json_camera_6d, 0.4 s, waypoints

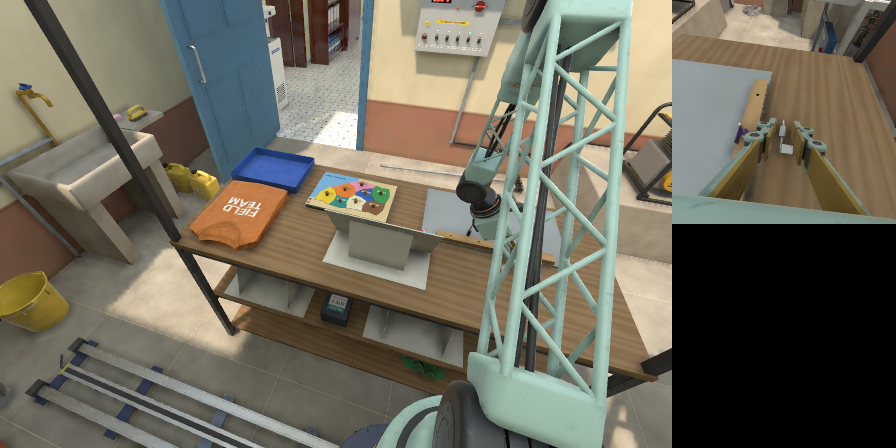R 607 118 972, 61 69 40, -33 67 -66, 31. Base. Camera 826, 0 -70 -71
{"arm": {"position": [0.607, 0.118, 0.972], "rotation": [0.725, -0.271, -0.633, -0.328, 0.673, -0.663], "gripper": 0.031}, "base": [0.000, 0.000, 0.000]}

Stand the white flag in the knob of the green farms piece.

{"arm": {"position": [0.616, 0.134, 0.985], "rotation": [0.724, -0.270, -0.635, -0.330, 0.672, -0.663], "gripper": 0.019}, "base": [0.000, 0.000, 0.000]}
